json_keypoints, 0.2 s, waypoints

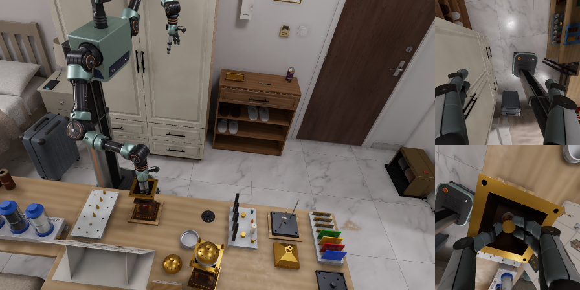R 456 -486 206, 0 -1 -100, 55 -83 1, 15, tips 0 -16 145, 12 16 146, -12 16 146. L 314 325 581, 0 0 -100, 0 -100 0, 126, tips 0 75 145, 12 -74 147, -12 -74 147. Base. Camera 938 -1327 1377, -12 73 -67, 97 24 9
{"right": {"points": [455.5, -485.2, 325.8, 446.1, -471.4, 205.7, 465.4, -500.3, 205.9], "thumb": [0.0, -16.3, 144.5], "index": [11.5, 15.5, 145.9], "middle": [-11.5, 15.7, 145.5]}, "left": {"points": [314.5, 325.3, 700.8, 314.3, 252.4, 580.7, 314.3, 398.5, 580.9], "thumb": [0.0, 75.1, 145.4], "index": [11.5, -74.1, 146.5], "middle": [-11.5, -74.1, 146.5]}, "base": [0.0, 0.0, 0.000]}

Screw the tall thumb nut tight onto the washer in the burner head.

{"right": {"points": [457.7, -484.3, 326.7, 456.2, -475.0, 206.7, 458.9, -495.0, 206.8], "thumb": [0.0, 5.5, 133.6], "index": [11.5, -1.2, 139.0], "middle": [-11.5, 0.1, 139.4]}, "left": {"points": [314.3, 325.6, 700.7, 314.2, 252.6, 580.7, 314.2, 398.7, 580.8]}, "base": [0.2, 0.0, 0.000]}
